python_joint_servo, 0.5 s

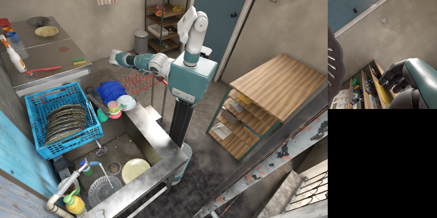R joints -11 75 -128 92 -41 32 -37, -388 -325 322, -49 51 -71, -73 22 65, 52, tips 15 14 124, 21 81 125, 4 81 125, -12 81 121, -28 83 109. Torso joints 733. Base. Camera 771 195 1251, -61 -26 -75, -48 87 9
arm.servo_j([-0.183, 1.305, -2.228, 1.609, -0.710, 0.552, -0.646])
arm.gripper.move(0.052)
arm.move_thumb(0.015, 0.014, 0.124)
arm.move_index(0.021, 0.081, 0.125)
arm.move_middle(0.004, 0.081, 0.125)
arm.move_ring(-0.012, 0.081, 0.121)
arm.move_little(-0.028, 0.083, 0.109)
torso.move(0.733)
base.move(0.000, 0.000, 0.000)

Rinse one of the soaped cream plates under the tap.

arm.servo_j([0.048, 1.262, -2.161, 1.862, -1.029, 0.658, -0.014])
